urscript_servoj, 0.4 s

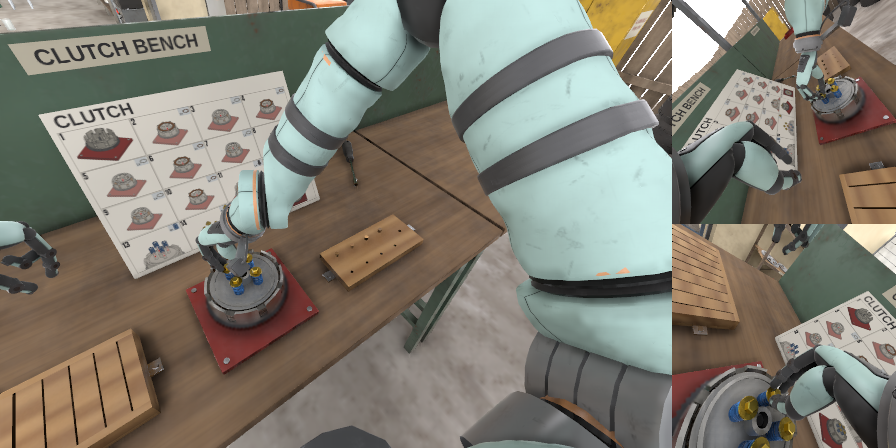R joints 131 35 -139 113 29 -16 125, 473 -36 125, 0 1 -100, 76 64 0, 6, tips 10 28 104, 20 45 105, 6 49 105. L joints 64 70 -42 113 111 -78 26, 478 175 221, 0 -1 -100, -61 79 -1, 5, tips 13 -27 105, 13 -52 106, 6 -37 62. Torso joints 271. Base. Head -29 41. Camera 117 -41 551, 60 -37 -71, -48 -87 5
servoj([2.2907, 0.6111, -2.4192, 1.9689, 0.5075, -0.2820, 2.1749]) # right
rq_move(236) # right
set_thumb([0.010, 0.028, 0.104]) # right
set_index([0.020, 0.045, 0.105]) # right
set_middle([0.006, 0.049, 0.105]) # right
servoj([1.1152, 1.2160, -0.7248, 1.9756, 1.9387, -1.3658, 0.4535]) # left
rq_move(241) # left
set_thumb([0.013, -0.027, 0.105]) # left
set_index([0.013, -0.052, 0.106]) # left
set_middle([0.006, -0.037, 0.062]) # left
set_torso([0.271])
set_base([0.000, 0.000, 0.0000])
set_head([-0.5089, 0.7076])

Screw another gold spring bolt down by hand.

servoj([2.3083, 0.4399, -2.2657, 1.9410, 1.5006, -0.9743, 2.5515]) # right
rq_move(255) # right
set_thumb([0.015, 0.044, 0.097]) # right
set_index([0.018, 0.037, 0.101]) # right
set_middle([0.005, 0.039, 0.100]) # right
servoj([1.1168, 1.2168, -0.7237, 1.9743, 1.9411, -1.3668, 0.4525]) # left
rq_move(239) # left
set_thumb([0.013, -0.028, 0.105]) # left
set_middle([0.005, -0.037, 0.062]) # left
set_torso([0.270])
